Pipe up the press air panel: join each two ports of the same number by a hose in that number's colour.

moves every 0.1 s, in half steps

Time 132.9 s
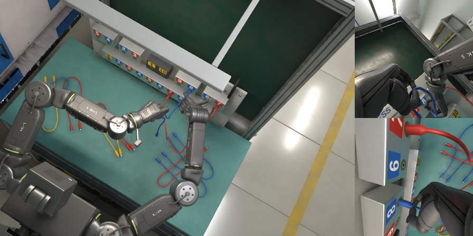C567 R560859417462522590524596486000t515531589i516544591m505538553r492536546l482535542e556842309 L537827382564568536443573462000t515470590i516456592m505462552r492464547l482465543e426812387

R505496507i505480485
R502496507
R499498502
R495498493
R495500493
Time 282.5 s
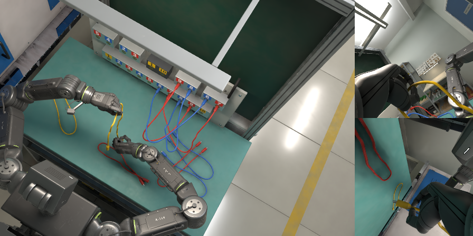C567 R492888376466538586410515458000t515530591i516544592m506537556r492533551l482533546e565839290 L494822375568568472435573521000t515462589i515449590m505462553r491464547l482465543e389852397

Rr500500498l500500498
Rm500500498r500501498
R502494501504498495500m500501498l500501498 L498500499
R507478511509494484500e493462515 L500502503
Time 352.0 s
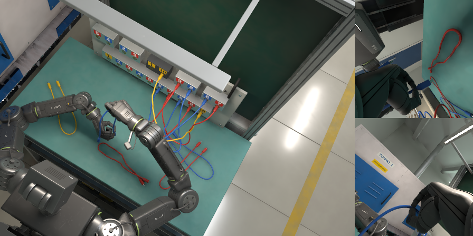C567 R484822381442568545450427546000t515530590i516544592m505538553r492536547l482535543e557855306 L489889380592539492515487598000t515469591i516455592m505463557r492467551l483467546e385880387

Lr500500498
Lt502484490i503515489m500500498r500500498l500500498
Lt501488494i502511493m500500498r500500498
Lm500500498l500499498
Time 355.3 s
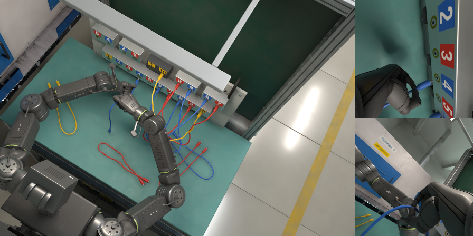C567 R488855404442568545450427546000t515530590i516544592m505538553r492536547l482535543e547874311 L509893439597523512524404486000t515469591i516455592m505462553r492465547l482465543e407865395

L500498497
hold
L500496497
hold
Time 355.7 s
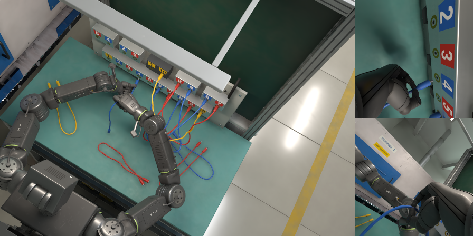C567 R488855404442568545450427546000t515530590i516544592m505538553r492536547l482535543e547874311 L510893439597523512524404486000t515469591i516455592m505462553r492465547l482465543e407865395

hold
L500498497
hold
hold
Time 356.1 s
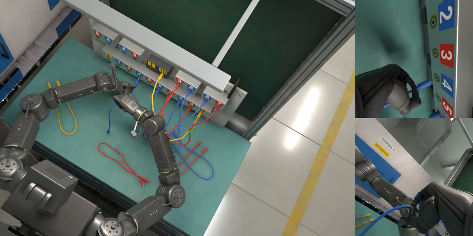C567 R488855404442568545450427546000t515530590i516544592m505538553r492536547l482535543e547874311 L510893439597523512524404486000t515469591i516455592m505462553r492465547l482465543e407865395

hold
hold
L496498502
L495498503
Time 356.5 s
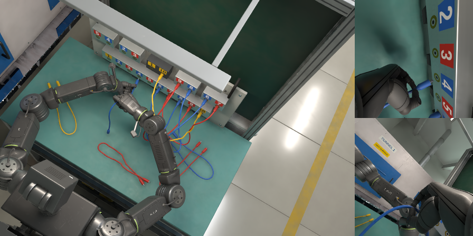C567 R488855404442568545450427546000t515530590i516544592m505538553r492536547l482535543e547874311 L509893439597523512524404486000t515469591i516455592m505462553r492465547l482465543e407865395

L496498507
L499498510
L502498510
L504498508
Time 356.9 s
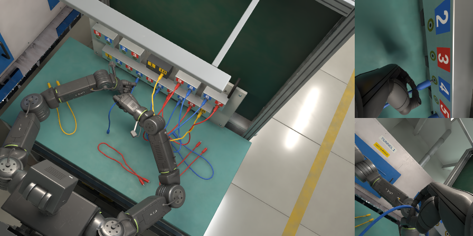C567 R488855404442568545450427546000t515530590i516544592m505538553r492536547l482535543e547874311 L510893441597523512524404486000t515469591i516455592m505462553r492465547l482465543e408865395

L503498505
L502498507
L496496507
L491496511t503481488i504518487r499499499
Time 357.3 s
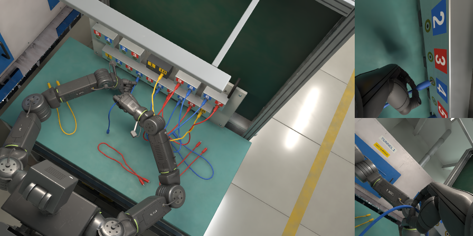C567 R488855403442568545450427546000t515530590i516544592m505538553r492536547l482535543e547874311 L510893443597523512524404486000t515469591i516455592m505462553r492464547l482465543e409864395

L494496513t502485491i503514490m500500499
L501498517t502483490i503516489
L510498522t503481488i504518487
L513500524t503479486i505520485
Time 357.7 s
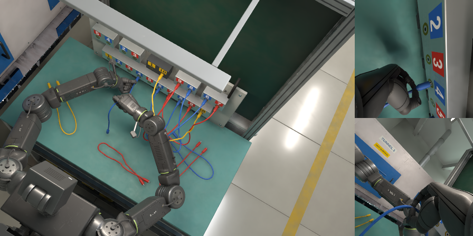C567 R488855403442568545449427546000t515530590i516544592m505538553r492536547l482535543e547874311 L510893444597523511524404486000t515469591i516455592m505462552r491464547l482465542e410864395

L514498520t504478484i505521483m500500501
hold
L505498512
L501498514
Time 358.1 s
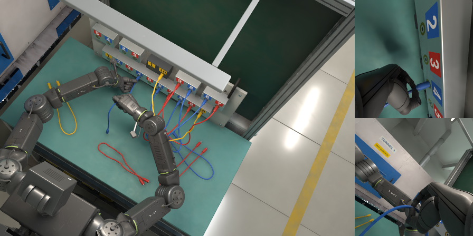C567 R488855403442568545449427546000t515530590i516544592m505538553r492536547l482535543e547874311 L510893445597523512524404486000t515469590i516455592m505462553r491464547l482465542e413864394

L502502513
L504502511
L500502506
L497500500
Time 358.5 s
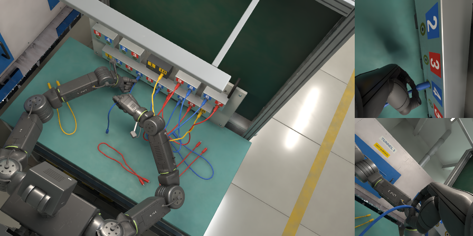C567 R488855403442568545450427546000t515530590i516544592m505538553r492536547l482535543e547874311 L510893445597522512524404486000t515469590i516455592m505462553r491464547l482465542e412864394

L496498499
L496498499
hold
hold
hold
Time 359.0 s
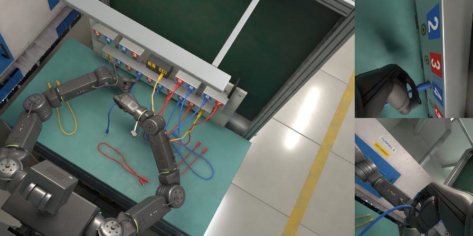C567 R489855404442568545450427546000t515530590i516544592m505538553r492536547l482535543e547874311 L510893445597523512524404486000t515469590i516455592m505462553r491464547l482465542e411864395

Lt503478485
Lt502485490i503514489m500500502r500500501l500500501
Lt500498498i500499497m500501503r501502505l501501503
Lt500509500i499488499m500501508r500501505l501502506
Lt499511501i498486500m500501505r500502507l500501504
Lt499512501i498488501r500501505
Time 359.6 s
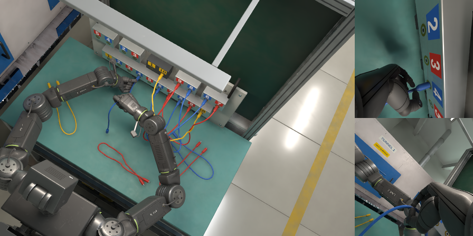C567 R489856404442568545450427546000t515530590i516544592m505538553r492536547l482535543e547874311 L510893445597523512524404486007t514475590i515446591m505464559r491465552l482467547e411864395

Lt499505500i499495501m500500503r500501504l500500501
Li500499500r500500503l500500501
Lt500499500i500501500r500500503
Ll500500501
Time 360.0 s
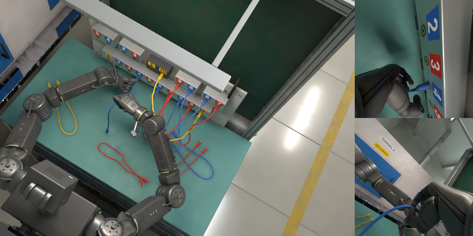C567 R488855404442568545450427546000t515530590i516544592m505538553r492536547l482535543e547874311 L510893445597523512524404486014t513480590i514441591m505464562r492467556l482467548e411864395

hold
Lr500499500l501501501
L497498497
R498496496 L480494493
R496496492 L458490488
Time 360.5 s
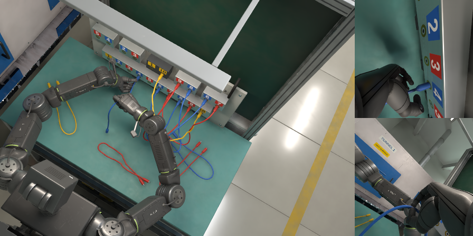C567 R488855404442568545450427546000t515530590i516544592m505538553r492536547l482535543e547874311 L509893445597523512524404486014t514479591i514442591m505464562r492466557l482468550e410864395

R495494490 L434490470r500500499
R493496489 L416490450
R494496492 L406494429
R493496489 L402496412
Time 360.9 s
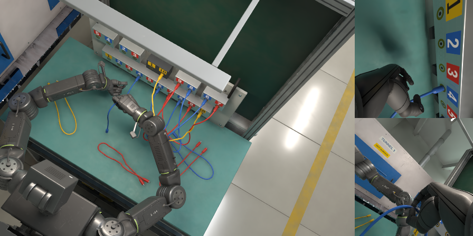C567 R488855402442568545450427546000t515530590i516544592m505538553r492536547l482535543e548874310 L496891438597522512524404486014t514479591i514442591m505464562r492466556l482468550e394865395

R493494489 L405498396
R495494488 L409500381497500500500
R496494489 L417500372486494498500
R496494489 L422504372470488498500
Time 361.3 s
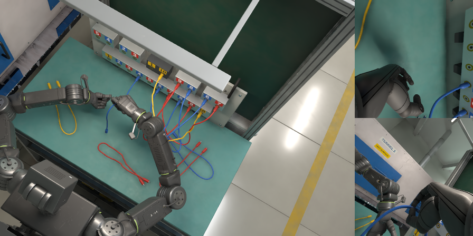C567 R487854401442568545449427546000t515530590i516544592m505538553r492536547l482535543e548874309 L480891420596523513524404488014t514479591i514442591m505464562r492466556l482468550e373865390

R495496490 L436504383451478496500
R495496490 L448506401436470496500
R495496490 L462508418427466493500e463490482
R496494489 L469508432424464494500
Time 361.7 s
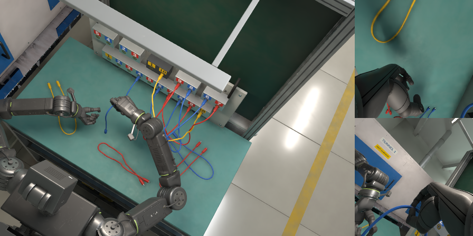C567 R486854400442568545450427546000t515530590i516544592m505538553r492536547l482535543e549873309 L470892403594525521520405523014t514479591i514442591m505464562r492466556l482468550e362864386

R495494488 L475508440423464495500
R495494488 L477508444423464495500
R495496488 L480506449423464495500
R496496489 L480506452424462494500
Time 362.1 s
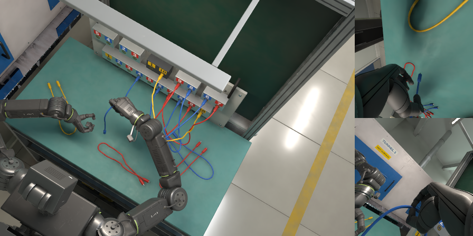C567 R485853398442568545450427546000t515530590i516544592m505538553r492536547l482535543e549873308 L466894393590534528508425566014t514479591i514442591m505464562r492466556l482468550e357863383

R495496488 L482506453424462494500
R495494488 L481506455424462494500
L481506455427464493500
R496496492 L481506458430466493500
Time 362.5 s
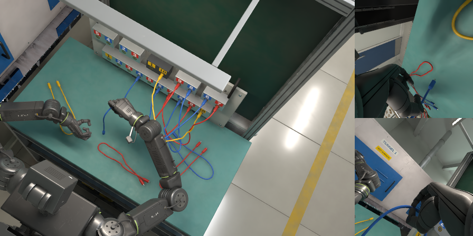C567 R484852396442568545450427546000t515530590i516544592m505538553r492536547l482535543e550873307 L462896386584544531487461591014t514479591i514442591m505464562r492466556l482468550e352862379

R496496492 L484506463441472495500
R496496492 L489504473456478497500
R498496493 L493502484473486498500
L498500490
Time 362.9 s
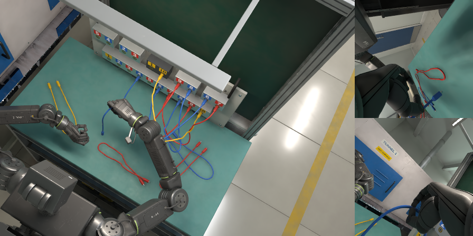C567 R484852396442568545450427546000t515530590i516544592m505538553r492536547l482535543e550873307 L460897381581551529473490596014t514479591i514442591m505464562r492466556l482468550e348862376

hold
hold
hold
hold
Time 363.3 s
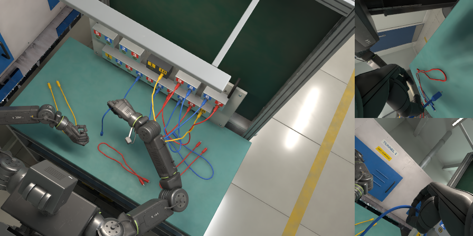C567 R484852396442568545450427546000t515530590i516544592m505538553r492536547l482535543e550873307 L460897381581552528472492596014t514479591i514442591m505464562r492466556l482468550e348862375

hold
hold
hold
hold
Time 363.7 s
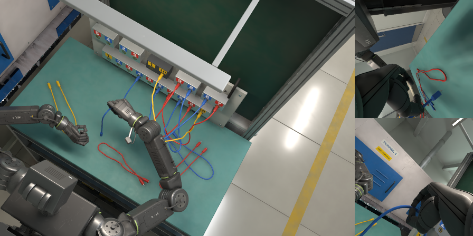C567 R484852396442568545450427546000t515530590i516544592m505538553r492536547l482535543e550873307 L460897381581552528472492596014t514479591i514442591m505464562r492466556l482468550e348862375

hold
hold
L520514507
L541528516501500498500
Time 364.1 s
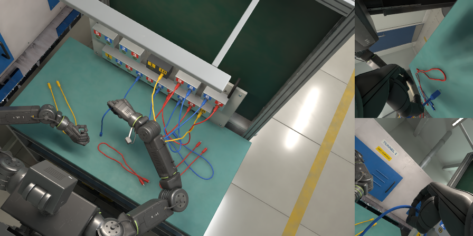C567 R484852395442568545449427546000t515530590i516544592m505538553r492536547l482535543e550873307 L461898381581552528472491596014t514479591i514442591m505464562r492466556l482468550e348862376

L559540523503500497500
L565538526503500497500
L560528522
L552516515
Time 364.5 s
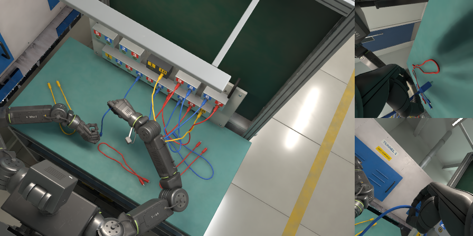C567 R484852396442568545450427546000t515530590i516544592m505538553r492536547l482535543e550873307 L472904386582550528472491596014t514479591i514442591m505464562r492466556l482468550e358871380

L533508507
hold
hold
hold
Lt501497500i501503500
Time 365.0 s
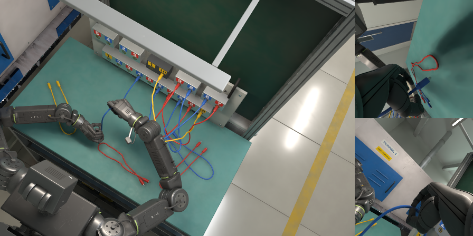C567 R484852395442568545450427546000t515530590i516544592m505538553r492536547l482535543e550873307 L475905387582550529472491596014t514479591i514442591m505464562r492466556l482468550e362874381

L501498498t501495500i501505500
hold
Li500505500
Lt500498500i500505500
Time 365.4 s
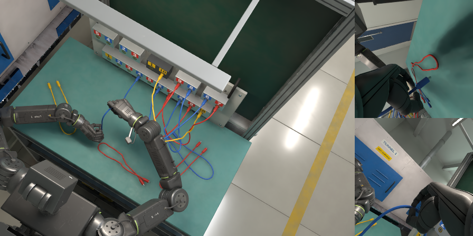C567 R484852396442568545450427546000t515530590i516544592m505538553r492536547l482535543e550873307 L475905387582550529472491596006t515474591i515448592m505464562r492466556l482468550e362874381

Li500505500
Lt500498500i501505500
Lt500497500i501505500
Li501505500
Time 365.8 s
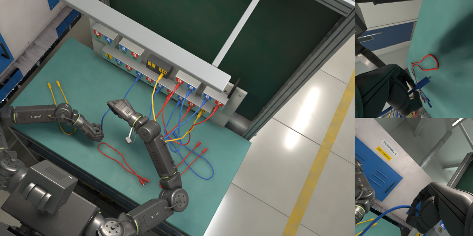C567 R484852396442568545450427546000t515530590i516544592m505538553r492536547l482535543e550873307 L475905387582550529472491596000t515472591i516454592m505464562r492466556l482468550e362874381

Lt500496500i500505500
Lt500496499i500505499
Lt500495499i501505498
Lt500499499i500501499
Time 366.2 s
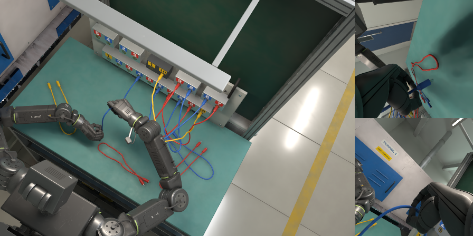C567 R484852396442568545450427546000t515530590i516544592m505538553r492536547l482535543e550873307 L475905387582550529472491596000t514471592i516456593m505464562r492466556l482468550e362874381

Lt501490495i502509494m500500499r500500498
Lt503482489i504516488m500500497l500500498
Lt503477484i505521482r500500497
Lm500500497l501500498
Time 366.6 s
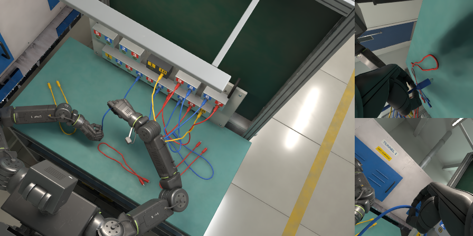C567 R484852396442568545450427546000t515530590i516544592m505538553r492536547l482535543e550873307 L475905387582550529472491596000t515470590i516456591m506464559r492466553l482468548e362874381

Li505520483m500500497r500500498l501499498
Lr500500498
Li505520484m500500497r500500498l500500498
Lt503478486r500500498l500500498
Lm500500497r500500498
Lr500500498l500499498
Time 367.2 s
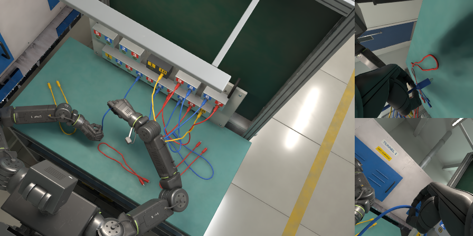C567 R484852396442568545450427546000t515530590i516544592m505538553r492536547l482535543e550873307 L475905387582550529472491596000t515470590i516456591m506463554r492466550l482467545e362874381

Rt500504498i501497497m500500502r500500501l500500501 Lm500499498r500500498
Rt499497500i499507499m500499505r500499503l500499503 Lr500499498
Rt499491501i498513500m500497508r500497506l501497505 Ll500499499
Rt499490502i498513500m500498507r500498507l501498506
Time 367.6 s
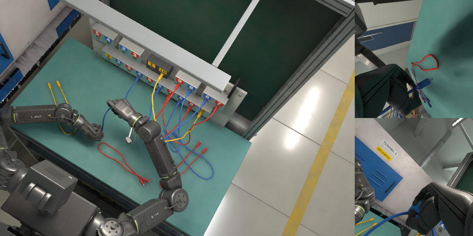C567 R484852396442568545450427546006t514525591i515553592m505536559r492534551l482533547e550873307 L475905387582550529472491596000t515470590i516456591m506463553r492465548l482466543e362874381

Rt500493501m500500505 Lr499499499
Rt500497500
Rr500500501
Rt500500499 Lr500499499
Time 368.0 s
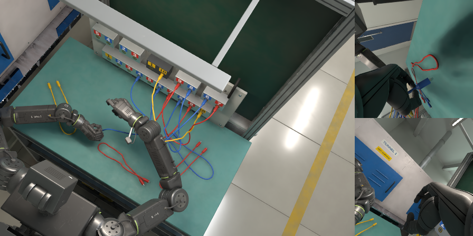C567 R484852396442568545450427546014t514521591i514558592m505537562r492534555l482533550e550873307 L475905387582550529472491596000t515470590i516456591m506463553r491465547l482465543e362874381

Ri500499500
R501498496
R509488489
R520476480 L499496502503500500500
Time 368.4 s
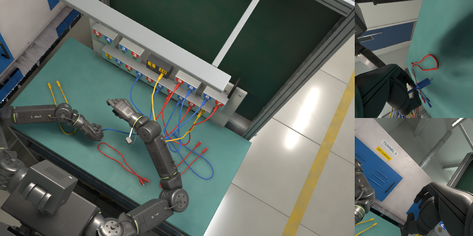C567 R484851395442568545450427546014t514521590i514557592m505537562r492534555l482533550e551873307 L475905387582550529472491596000t515470590i516456591m506463553r491464547l482465543e362874381

R534466469498502499500 L494482516513504498500
R546464458494504498500 L492464535527510496500
R559476442487510497500 L487438562545518496500
R569492430481518495500 L484420584561522496500
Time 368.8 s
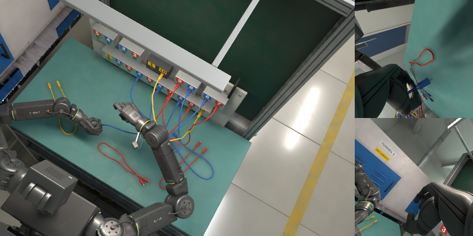C567 R493846388445571544451430551014t514521590i514557592m505537562r492534555l482533550e555869301 L474898394585543531478475594000t515470590i516456591m506463553r491464547l482465543e362871382

R577508421472522492500e553460400 L482408600572526495500
R581518416471526491500 L481404604576526493500
R581522414468526491500 L481402607576528493500
R581524414468528491500 L479400608576526493500
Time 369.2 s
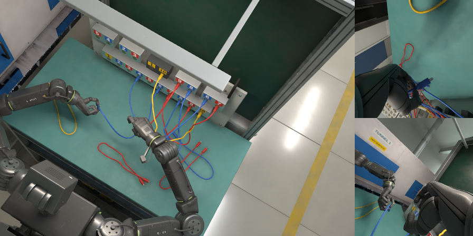C567 R507850373455580539457442569014t514521590i514557592m505537562r492534555l482533550e564862283 L471881412591525532491437577000t515470590i516456591m506463553r491464547l482465543e362864385

R579524415467526490500 L479400608576526493500
R581524416467526490500 L479402608576526493500
R581524416467526490500 L482406608575526495500
R581526416467528490500 L488414610572524495500
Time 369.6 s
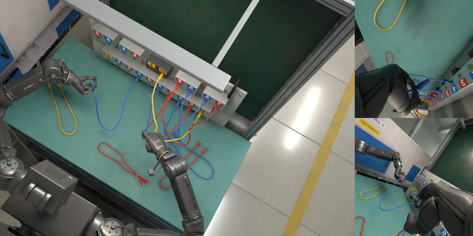C567 R521854359465589530467459585014t514521590i514557592m505537562r492534555l482533550e566855264 L468864431597509524498410543000t515470590i516456591m506463553r491464547l482465543e366860389

R581524416467528490500 L502432609565522494500
R581524416468528491500 L515452607555520494500
R576522423471524491500 L530476598544514495500
R568522429472522492500 L539494590534510497500
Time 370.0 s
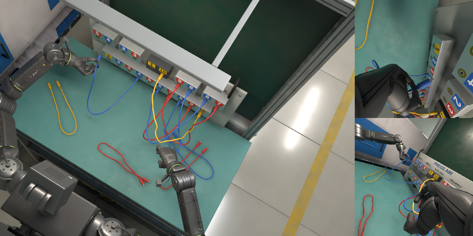C567 R535858345474595518480476595014t514521590i514557592m505537562r492534555l482533550e564846247 L471856449599499513498401513000t515470590i516456591m506463553r491464547l482465543e376857394

R552516444477518493500 L541506576525506498500
R538512458484514494500 L535508564520504498500
R521506476 L523506541
R509502489496502499500
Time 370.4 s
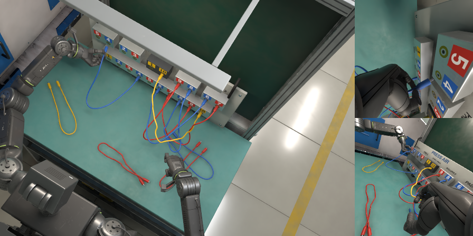C567 R541861338477597511486485598014t514521590i514557592m505537562r492534555l482533550e561841239 L476857459599497510497400502000t515470590i516456591m506463553r491464547l482465543e388856397

hold
hold
hold
L498500499
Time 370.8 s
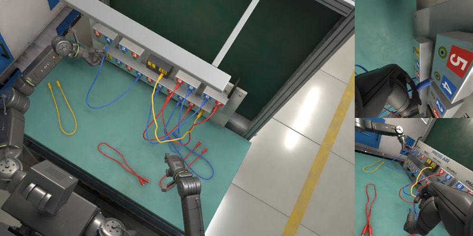C567 R542861338477597510486486598014t514521590i514557592m505537562r492534555l482533550e561841239 L477857459599497510497400502000t515470590i516456591m506463553r491464547l482465543e389856397

hold
R496500499
hold
hold
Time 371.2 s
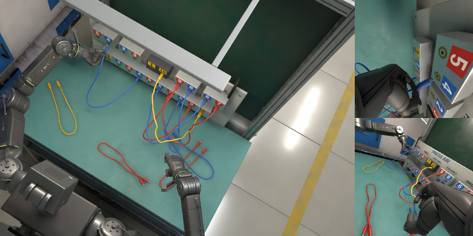C567 R541861338477597510486486598014t514521590i514557592m505537562r492534555l482533550e561841239 L477857459599497511497400502000t515470590i516456591m506463553r491464547l482465543e389856397

hold
hold
hold
hold
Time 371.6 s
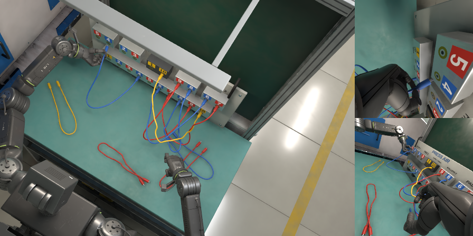C567 R541861338477597510486486598014t514521590i514557592m505537562r492534555l482533550e561841239 L477857459599497511497400502000t515470590i516456591m506463553r491464547l482465543e389856397

L497500500
L497502503
L499502507
L501500508
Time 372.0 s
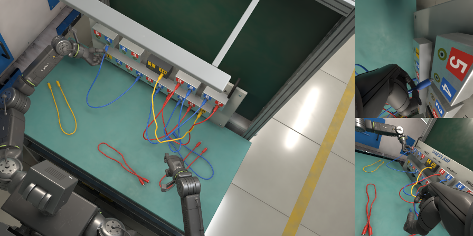C567 R541861338477597510486486598014t514521590i514557592m505537562r492534555l482533550e561841239 L477858460599497511497400502000t515470590i516456591m506463553r491464547l482465543e389856397

L502500510
L502500507
L502498507
L500498506
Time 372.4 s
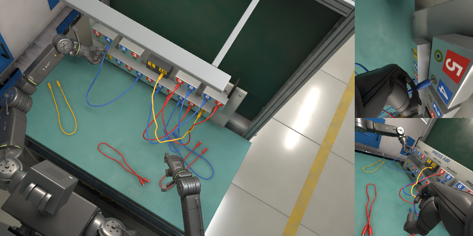C567 R541861338477597510486486598014t514521590i514557592m505537562r492534555l482533550e561841239 L477858462599497510497400502000t515470590i516456591m506463553r491464547l482465543e391855397

L494498508
L488498508
L482498509
L483498511
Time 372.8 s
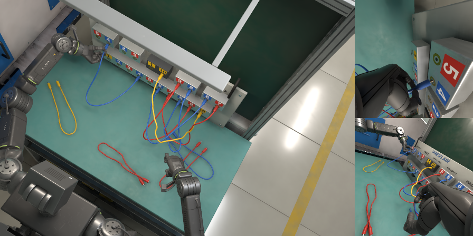C567 R541861338477597511486486598014t514521590i514557592m505537562r492534555l482533550e561841239 L475858463599497510497400502000t515470590i516456591m506463553r491464547l482465543e392855397

L490498515
L501498517
L510500519
L514502520
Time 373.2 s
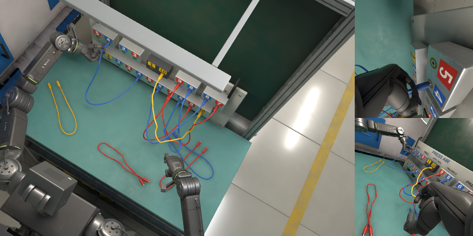C567 R541861338477597511486486598014t514521590i514557592m505537562r492534555l482533550e561841239 L475857465599497510497400502000t515469590i516456591m506463553r491464547l482465543e394854398

L514500517
R500500503 L513498516
L507500511
L501502511t503479487
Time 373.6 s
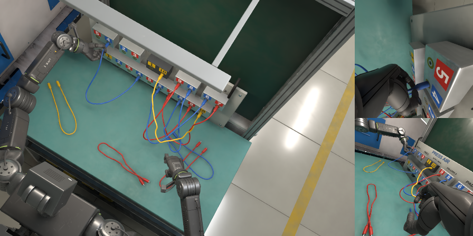C567 R541861337477597511486486598014t514521590i514557592m505537562r492534555l482533550e562841240 L476857466599497511497400502000t515469589i516456591m506463553r491464547l482465543e396853398

L502504510
L504504508
L500504503
L497502497
